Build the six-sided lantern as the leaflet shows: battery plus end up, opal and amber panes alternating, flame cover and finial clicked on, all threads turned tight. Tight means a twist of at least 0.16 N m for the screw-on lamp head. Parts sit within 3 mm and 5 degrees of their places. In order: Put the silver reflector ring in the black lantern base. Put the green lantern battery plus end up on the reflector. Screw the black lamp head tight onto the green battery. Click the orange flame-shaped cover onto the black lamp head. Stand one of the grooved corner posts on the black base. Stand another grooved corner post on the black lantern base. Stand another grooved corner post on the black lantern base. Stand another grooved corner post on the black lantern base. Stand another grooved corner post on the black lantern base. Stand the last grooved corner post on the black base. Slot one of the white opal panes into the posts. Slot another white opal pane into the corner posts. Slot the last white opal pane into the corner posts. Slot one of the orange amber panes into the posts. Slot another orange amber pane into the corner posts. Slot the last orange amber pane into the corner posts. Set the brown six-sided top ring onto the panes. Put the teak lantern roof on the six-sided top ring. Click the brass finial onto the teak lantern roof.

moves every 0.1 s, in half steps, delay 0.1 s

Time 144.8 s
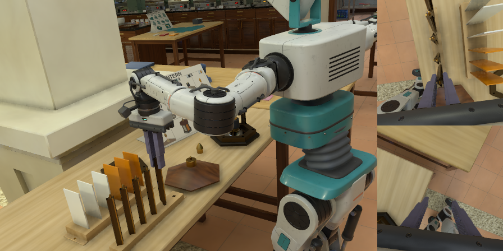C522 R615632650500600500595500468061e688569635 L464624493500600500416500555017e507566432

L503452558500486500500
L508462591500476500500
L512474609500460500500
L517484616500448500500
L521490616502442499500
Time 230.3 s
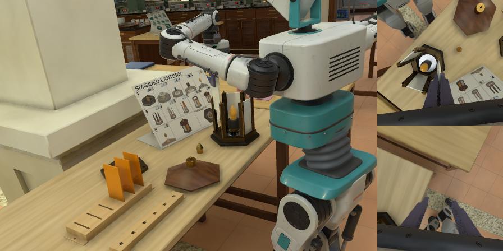C522 R615632650500600500595500468061e688570635 L516610609500600500406500465003e482549543

L500590500e490538502
L500578500
L500564500
L500546500
L500530500
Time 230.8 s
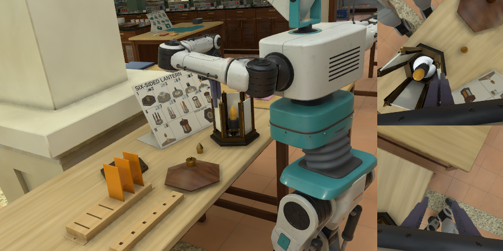C522 R615632650500600500595500468061e688570635 L516629609500600500406500465003e480558544

L500514500
hold
hold
L500500500500500500515
hold
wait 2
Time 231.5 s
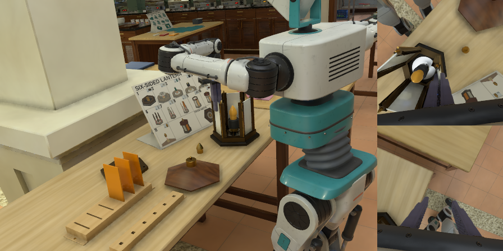C522 R615632650500600500595500468061e688570635 L516631609500600500406500465013e480559544

hold
hold
hold
hold
L500478500
L500454500
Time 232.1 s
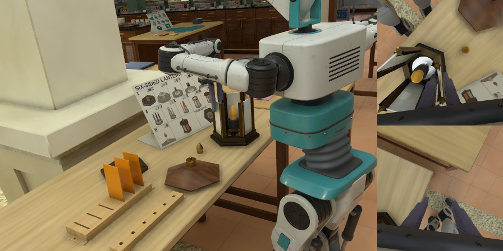C522 R615632650500600500595500468061e688570635 L516631609500600500406500465018e480558544

L497432499
L491424491500498500516
L472430469500496500500e487462462
L449442444500492500500
L428456423500486500500
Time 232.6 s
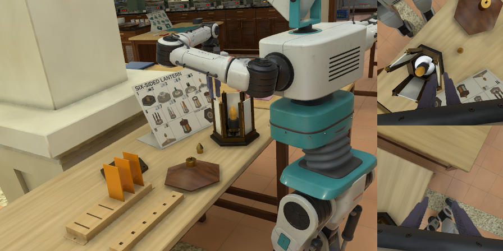C522 R615632650500600500595500468061e688570635 L512613605500600501407500463031e477549535

L417472409499480498500
L411486405499478498500e463506389
L410496403498478501500e473508387
L409504401498478501500e482516391
L410510403497478499500e489524392
